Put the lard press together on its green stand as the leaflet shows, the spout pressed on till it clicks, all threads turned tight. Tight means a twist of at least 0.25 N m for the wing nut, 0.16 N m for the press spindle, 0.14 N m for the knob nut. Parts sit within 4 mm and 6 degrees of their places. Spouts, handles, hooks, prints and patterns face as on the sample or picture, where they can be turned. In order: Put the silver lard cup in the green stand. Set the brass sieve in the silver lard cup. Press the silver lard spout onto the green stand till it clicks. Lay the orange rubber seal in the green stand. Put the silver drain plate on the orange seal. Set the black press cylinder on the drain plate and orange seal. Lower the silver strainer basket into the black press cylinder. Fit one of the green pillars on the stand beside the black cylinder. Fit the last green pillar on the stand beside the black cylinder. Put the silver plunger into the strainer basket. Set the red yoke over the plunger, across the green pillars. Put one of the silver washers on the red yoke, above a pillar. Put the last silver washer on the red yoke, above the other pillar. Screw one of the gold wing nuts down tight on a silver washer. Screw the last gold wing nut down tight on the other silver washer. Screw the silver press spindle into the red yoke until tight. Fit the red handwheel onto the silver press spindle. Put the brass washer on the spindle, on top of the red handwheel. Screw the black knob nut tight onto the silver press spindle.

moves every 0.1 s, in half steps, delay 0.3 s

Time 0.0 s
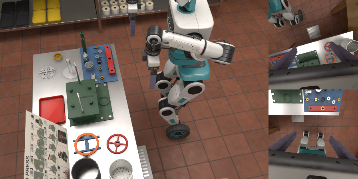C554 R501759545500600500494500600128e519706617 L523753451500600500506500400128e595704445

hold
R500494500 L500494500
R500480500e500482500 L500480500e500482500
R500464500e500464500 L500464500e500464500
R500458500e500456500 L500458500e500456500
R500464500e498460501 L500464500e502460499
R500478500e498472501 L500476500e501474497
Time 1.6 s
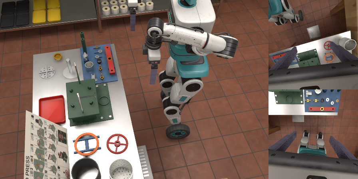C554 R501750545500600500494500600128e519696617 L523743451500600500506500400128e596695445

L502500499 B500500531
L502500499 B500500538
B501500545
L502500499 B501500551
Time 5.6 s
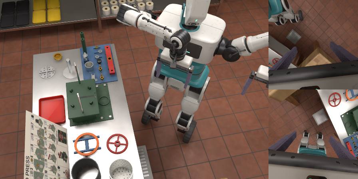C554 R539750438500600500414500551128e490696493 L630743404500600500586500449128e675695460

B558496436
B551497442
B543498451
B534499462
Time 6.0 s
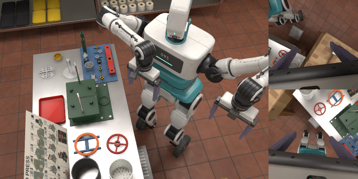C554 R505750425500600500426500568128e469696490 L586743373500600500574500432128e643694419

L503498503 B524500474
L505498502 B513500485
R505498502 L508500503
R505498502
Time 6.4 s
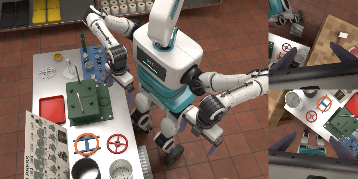C554 R485750422500600500435500576128e457696490 L559743360501600500565500424128e621694399

hold
L499500498
hold
hold
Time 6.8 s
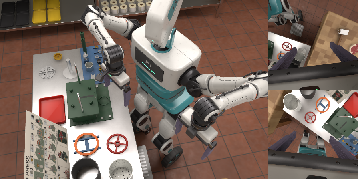C554 R485749422500600500436500577128e456696491 L558743360500600500564500423128e620695398

hold
R494510516500504500460
R485524535500508500460
R472540556500514500460
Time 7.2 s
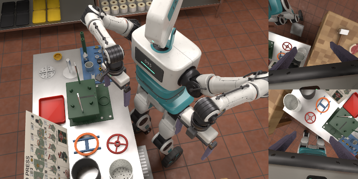C554 R484750422500600500436500577128e456696491 L558743360500600500564500423128e620695398

R465550574500518500500
R462556582500520500500e450512581
R462558584502520499461e457514582
R462558584502520499500e462520582
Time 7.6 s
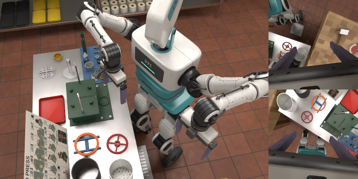C554 R479758433500600499444500583111e447698502 L558743359500600500564500423128e620695398

R462558584502522499500e464524583
R461556585502522499500e470528585
R461556585502520499500
R461558585501520502500
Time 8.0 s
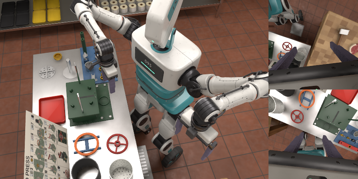C554 R471771452500600499458501591072e439702520 L558743359500600500564500423128e620695398

R462558584501520502500
R462558584502520499500
R462558584502522499500
R461558585503522501500e507560595
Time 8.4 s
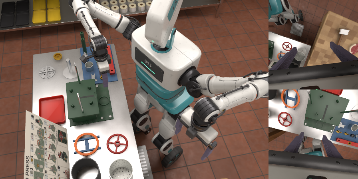C554 R462783471500600499472501596072e434712541 L558743360500600500564500423128e620695398

R461556585503520501500e516568598
R462556584501520502500e527578597
R462558584501520502500
R461558585503520501500
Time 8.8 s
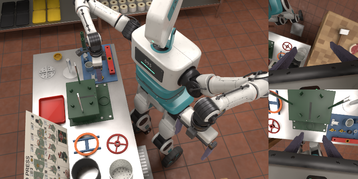C554 R454796489500600499488501599072e435726562 L558743360500600500564500423128e620695398

R458558584503522501500
R460556583501522502500
R461556585501520502500
R459558586503520501500e585552555
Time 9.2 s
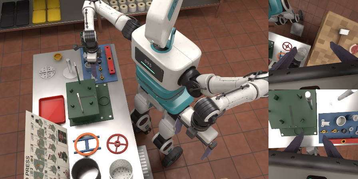C554 R446809507500600499504501600072e446747583 L558743360500600500564500423128e620695398

R457558586503522501500
R459556586503520501500
R462552582503518501500
R470542566501516502500e550516515
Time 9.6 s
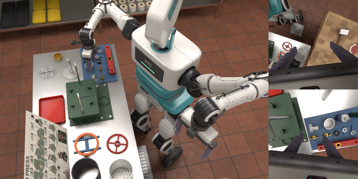C554 R437822526501600499520501598072e466761596 L558743360500600500564500423128e620695398

R480530544501512502500e532514508
R489516520
R496504506
hold
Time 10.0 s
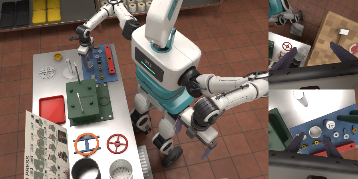C554 R431831540500600499532501595072e477764600 L558743360500600500564500423128e620695398

hold
R498510501
R497522499
R499534498
R500542500
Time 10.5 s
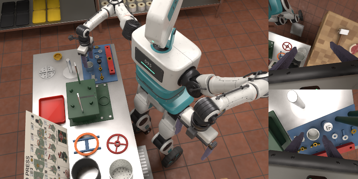C554 R431832541500600500532500595072e478764600 L558743360500600500564500423128e620695398

R500536500
R500522500
R500510500
R500504500
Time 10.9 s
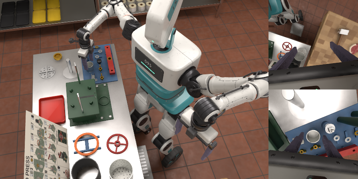C554 R430840541500600500532500595072e476763600 L558743360500600500564500423128e620695398

hold
R500500500500500500473
hold
hold
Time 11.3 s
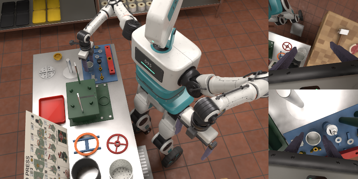C554 R430842541500600500532500595072e476763599 L558743360500600500564500423128e620695398

hold
hold
hold
hold
hold
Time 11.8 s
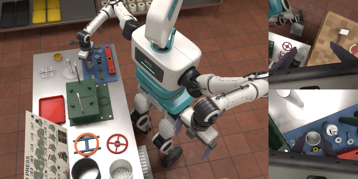C554 R430842541500600500532500595052e476763599 L558743360500600500564500423128e620695398

R500482500
R501460497
R506436489
R511420476502498499500
R519422454502492499500e465494489
R528436435500488500500e447490479
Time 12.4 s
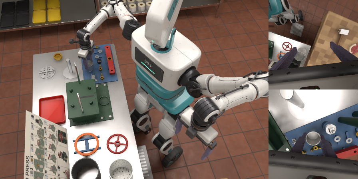C554 R431836540500600500532500595052e476762600 L558743360500600500564500423128e620695398

R535458419500486500500e428476470
R540476411499486498500
R540486406499486498500
R542488405497486499500
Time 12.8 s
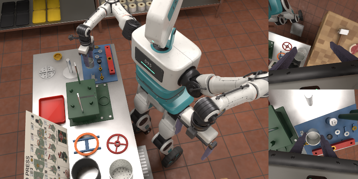C554 R435821529499600501526500597052e465759595 L558743360500600500564500423128e620695398

R542488405497484499500
R542490405497484499500e416436402
R542492405497486499500
R540498406497486499500
